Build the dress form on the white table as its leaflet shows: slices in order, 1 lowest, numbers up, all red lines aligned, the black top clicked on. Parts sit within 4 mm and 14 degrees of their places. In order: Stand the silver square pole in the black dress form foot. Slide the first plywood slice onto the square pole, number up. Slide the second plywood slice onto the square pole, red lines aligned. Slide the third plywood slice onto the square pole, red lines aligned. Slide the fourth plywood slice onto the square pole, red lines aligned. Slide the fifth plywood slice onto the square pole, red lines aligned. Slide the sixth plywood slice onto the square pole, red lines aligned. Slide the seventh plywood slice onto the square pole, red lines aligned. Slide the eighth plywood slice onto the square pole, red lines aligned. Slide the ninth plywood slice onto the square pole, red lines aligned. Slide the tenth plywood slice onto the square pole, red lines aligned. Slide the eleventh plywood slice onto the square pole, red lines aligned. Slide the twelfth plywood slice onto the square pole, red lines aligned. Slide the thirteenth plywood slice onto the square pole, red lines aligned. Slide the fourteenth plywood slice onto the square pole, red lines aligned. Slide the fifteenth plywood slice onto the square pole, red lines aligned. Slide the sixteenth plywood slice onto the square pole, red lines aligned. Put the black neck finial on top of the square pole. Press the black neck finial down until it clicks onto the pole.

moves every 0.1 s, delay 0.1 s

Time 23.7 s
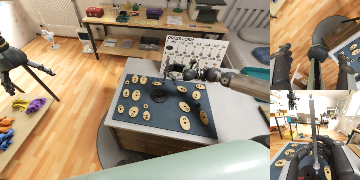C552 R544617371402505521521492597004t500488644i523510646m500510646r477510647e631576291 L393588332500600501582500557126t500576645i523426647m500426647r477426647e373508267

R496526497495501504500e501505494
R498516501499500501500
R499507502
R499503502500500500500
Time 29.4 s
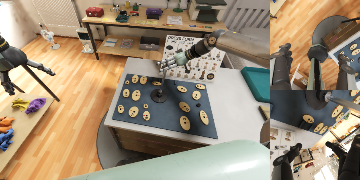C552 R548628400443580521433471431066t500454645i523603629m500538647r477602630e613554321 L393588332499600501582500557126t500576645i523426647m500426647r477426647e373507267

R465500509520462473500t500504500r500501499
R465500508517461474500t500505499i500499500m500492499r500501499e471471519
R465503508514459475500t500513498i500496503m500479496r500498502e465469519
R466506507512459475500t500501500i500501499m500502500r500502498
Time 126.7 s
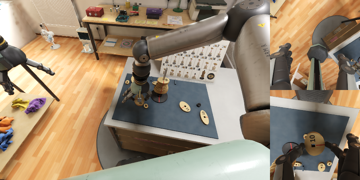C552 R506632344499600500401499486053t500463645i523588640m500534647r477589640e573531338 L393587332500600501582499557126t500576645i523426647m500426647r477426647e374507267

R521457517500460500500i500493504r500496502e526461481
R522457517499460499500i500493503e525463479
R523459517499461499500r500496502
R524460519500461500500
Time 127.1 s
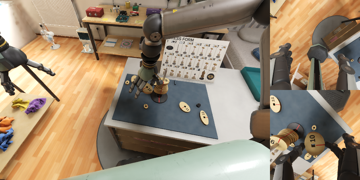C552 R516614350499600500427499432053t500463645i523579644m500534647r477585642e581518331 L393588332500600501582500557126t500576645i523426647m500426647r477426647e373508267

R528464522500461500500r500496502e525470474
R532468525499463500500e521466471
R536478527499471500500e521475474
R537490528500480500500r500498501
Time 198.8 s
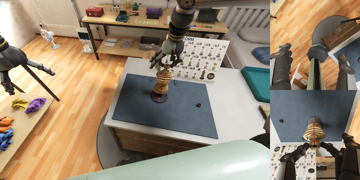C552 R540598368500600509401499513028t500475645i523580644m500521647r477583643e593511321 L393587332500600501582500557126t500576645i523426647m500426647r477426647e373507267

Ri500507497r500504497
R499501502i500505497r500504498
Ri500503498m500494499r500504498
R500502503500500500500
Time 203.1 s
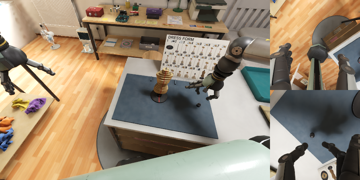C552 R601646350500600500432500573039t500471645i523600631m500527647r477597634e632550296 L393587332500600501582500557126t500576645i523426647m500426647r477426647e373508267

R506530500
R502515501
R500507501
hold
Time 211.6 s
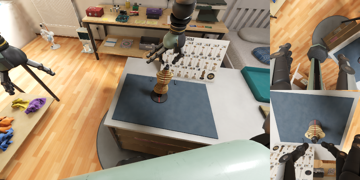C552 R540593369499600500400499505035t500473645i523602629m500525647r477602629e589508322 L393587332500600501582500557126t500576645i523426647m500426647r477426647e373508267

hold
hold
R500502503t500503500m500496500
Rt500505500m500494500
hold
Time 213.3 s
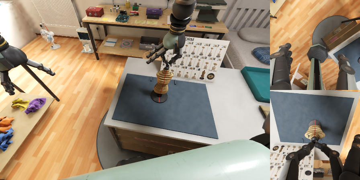C552 R540593369499600500400499505000t500489645i523602629m500505647r477602629e589508322 L393587332500600501582500557126t500576645i523426647m500426647r477426647e373508267

R500507502t500505500
R500508502t500503499m500494498
R499508502t500503498i500497502m500493497r500496503
R500509502t500505497i500497503m500489495r500495504
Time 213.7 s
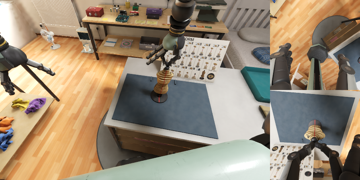C552 R540595369499600500400499505000t500491645i523602630m500505647r477602630e589509323 L393587332500600501582500557126t500576645i523426647m500426647r477426647e373508267

R501509502i500496503r500495504
R501509503i500495504m500490496r500496503
R501510503i500497503
hold
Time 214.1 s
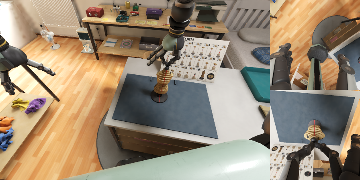C552 R540596369499600500400499505000t500491644i523597634m500505647r477596634e589510323 L393588333500600501582499557126t500576645i523426647m500426647r477426647e374508268

Ri500498501
Ri500500499
Ri500500499
Ri500500501
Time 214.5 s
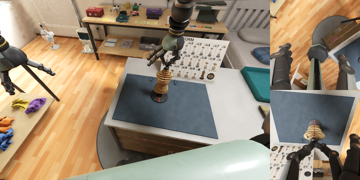C552 R540596369499600501400499505000t500490644i523595634m500505646r477595635e589510323 L393588333500600501582499557126t500576645i523426647m500426647r477426647e374508268

hold
R501500503500500500500i500499501m500491497
R502489503499500500500t500493502i500501499m500505501r500501499
R504477502t500469504i500505496m500533504r500505496e511479479
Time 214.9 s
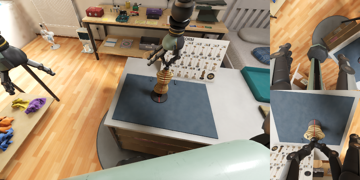C552 R540593369499600500400499505000t500490645i523595635m500505647r477595635e589509322 L393588332500600501582500557126t500576645i523426647m500426647r477426647e374508267

R514468500t500454501i500507494m500551500r500507495e514472471
R525467499i500506495m500545498e521476469
R537474500t500472496m500527496r500503498e529484468
R545483501t500485497e530485465
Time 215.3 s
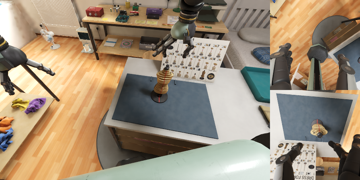C552 R550580368499600500400499504088t500448647i523603629m500554648r477603629e593501315 L393587332500600501582499557126t500576645i523426647m500426647r477426647e374508267

R549490502e532490465
R548494501e533496468
R539498501
R527499501t500499500
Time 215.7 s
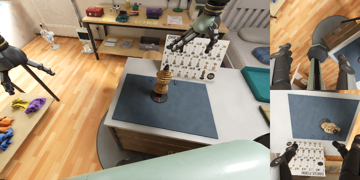C552 R570577368498600500400498504099t500441645i523603629m500558646r477602630e600499307 L393587332500600501582500557126t500576645i523426647m500426647r477426647e373508267

R513499502
R504500502
hold
hold
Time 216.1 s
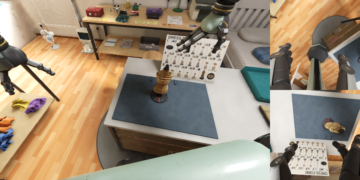C552 R573576368499600500400499504100t500440645i523603629m500558646r477602630e602500306 L393587332500600501582500557126t500576645i523426647m500426647r477426647e373508267

hold
hold
hold
hold
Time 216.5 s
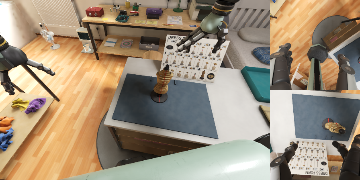C552 R573576368499600500400499504100t500440645i523603629m500558646r477602630e602500306 L393587332500600501582500557126t500576645i523426647m500426647r477426647e373508267

hold
hold
hold
hold
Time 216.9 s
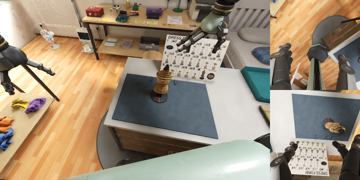C552 R573576368499600500400499504100t500440645i523603629m500558646r477602630e602500306 L393587332500600501582500557126t500576645i523426647m500426647r477426647e373508267

done
